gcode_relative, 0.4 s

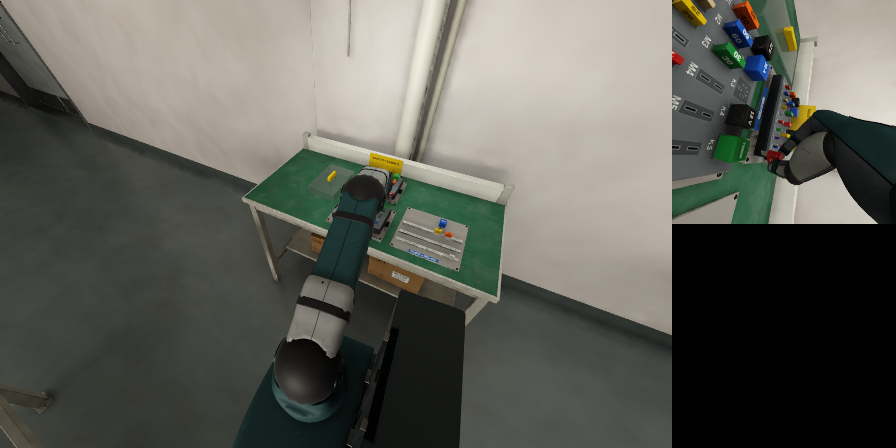R 79 -796 911, -48 -48 -74, 70 -71 0, 0, tips 18 36 124, 17 55 126, 6 45 63. Base. Head -68 46. Camera -30 99 1618, 26 -64 -72, -93 -38 0

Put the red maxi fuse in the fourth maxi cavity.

G91 G1 X0.2 Y0.4 Z0.3
M100 (thumb) -1.6 -0.6 -0.2
M100 (index) 0.1 -2.3 -1.3
M100 (base) -127.5 -12.3 11.5
